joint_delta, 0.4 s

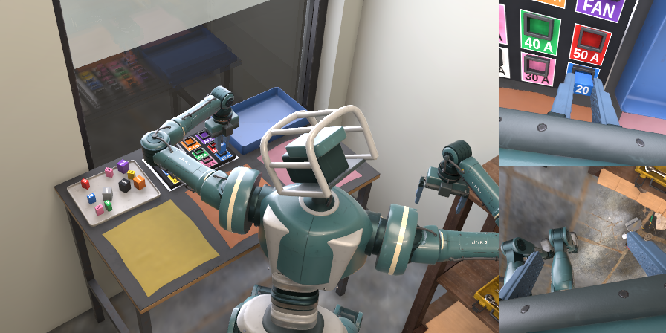R joints 94 79 -73 127 -77 105 -129, 327 -321 153, 0 0 -100, -1 -100 0, 110. L joints 85 71 -84 95 89 -92 79, 453 409 59, 0 0 -100, 81 -59 0, 22. Torso joints 249. Base. Camera -1021 -112 1493, 69 19 -70, 30 -95 3

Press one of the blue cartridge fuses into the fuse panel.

L497500499500499504500478 B500500500
